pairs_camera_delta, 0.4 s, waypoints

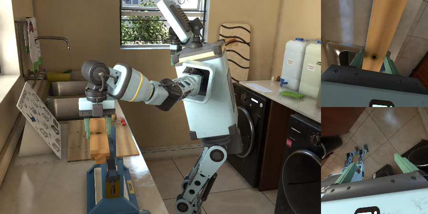R 95 -301 2106, -2 95 31, 25 -30 92, 110. L -203 90 1026, -2 95 31, 98 -5 21, 54. Base. Camera 666, 3 -95 -31

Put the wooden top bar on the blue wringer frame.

R: position x=+0 y=+0 z=+0 rotation rx=-0.1 ry=-0.1 rz=+0.3 | L: position x=+19 y=-11 z=+33 grip=-10 | base forward=+0 left=+0 turn_left=+0.0
